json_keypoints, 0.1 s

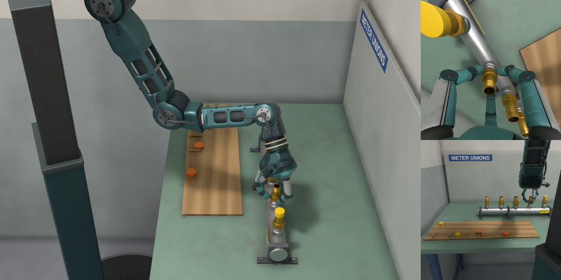R 419 -305 932, 0 1 -100, -12 99 1, 32, tips 0 -26 153, 18 11 153, -22 13 152. Base. Camera -158 -1288 1960, 29 75 -60, 93 -36 0
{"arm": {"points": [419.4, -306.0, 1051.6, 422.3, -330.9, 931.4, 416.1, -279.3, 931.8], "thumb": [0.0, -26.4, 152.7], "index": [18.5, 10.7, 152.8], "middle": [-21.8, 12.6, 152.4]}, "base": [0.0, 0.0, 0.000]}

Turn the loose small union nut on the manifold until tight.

{"arm": {"points": [420.8, -306.7, 1052.6, 414.6, -321.7, 932.4, 427.7, -290.1, 932.7], "thumb": [0.0, -14.4, 148.7], "index": [5.5, 3.7, 145.8], "middle": [-8.8, 5.6, 146.4]}, "base": [0.2, 0.0, 0.000]}
